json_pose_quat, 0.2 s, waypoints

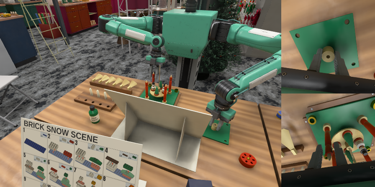R 457 -63 124, 27 2 -96, -8 100 0, 27. L 604 355 29, -1 1 -100, 37 93 0, 27. Base. Camera 1243 337 606, -69 -44 -57, -52 85 -3
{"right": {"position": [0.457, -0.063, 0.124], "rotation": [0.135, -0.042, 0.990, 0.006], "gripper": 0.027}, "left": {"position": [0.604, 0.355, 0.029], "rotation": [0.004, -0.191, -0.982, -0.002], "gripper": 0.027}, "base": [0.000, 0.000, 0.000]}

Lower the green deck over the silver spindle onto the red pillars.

{"right": {"position": [0.456, -0.063, 0.126], "rotation": [0.134, -0.042, 0.990, 0.006]}, "left": {"position": [0.604, 0.355, 0.030], "rotation": [0.000, -0.191, -0.982, -0.002], "gripper": 0.017}}
